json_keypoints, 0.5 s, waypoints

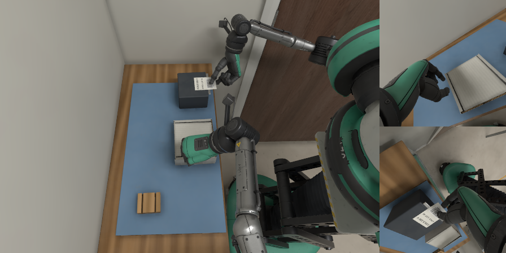R 374 -366 88, 64 50 -58, -63 -8 -77, 0, tips 15 37 125, 16 54 126, 7 43 74, -10 40 66, -22 39 60. L 435 -67 114, 2 -14 -99, -99 -10 0, 10, tips 15 -29 124, 15 -65 126, 6 -43 74, -10 -40 66, -22 -39 60. Base. Camera 437 240 799, 2 -50 -87, -100 -6 1
{"right": {"points": [296.7, -426.6, 156.9, 380.3, -365.5, 95.4, 367.7, -367.1, 80.0], "thumb": [14.9, 37.3, 124.6], "index": [16.3, 53.7, 125.7], "middle": [6.5, 43.4, 74.2], "ring": [-9.7, 40.1, 65.8], "little": [-21.5, 39.2, 59.7]}, "left": {"points": [432.7, -50.9, 232.9, 420.0, -68.7, 114.0, 449.5, -65.7, 114.1], "thumb": [15.2, -29.2, 124.0], "index": [15.0, -64.7, 125.7], "middle": [6.3, -43.3, 74.2], "ring": [-9.6, -40.2, 66.1], "little": [-21.6, -39.0, 59.8]}, "base": [0.0, 0.0, 0.000]}

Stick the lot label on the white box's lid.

{"right": {"points": [298.1, -426.5, 156.5, 381.8, -365.5, 95.1, 369.0, -367.1, 79.4], "thumb": [16.7, 52.8, 119.8], "index": [18.3, 44.7, 121.7], "middle": [6.6, 43.5, 69.0], "ring": [-9.7, 40.1, 61.3], "little": [-20.0, 39.3, 55.3]}, "left": {"points": [433.1, -50.9, 232.8, 420.3, -68.7, 113.9, 449.8, -65.7, 113.9], "thumb": [15.3, -29.0, 124.0], "index": [15.4, -64.7, 125.1], "middle": [6.2, -43.3, 74.8], "ring": [-9.7, -40.2, 66.7], "little": [-21.1, -39.0, 60.5]}, "base": [0.1, -0.1, 0.000]}
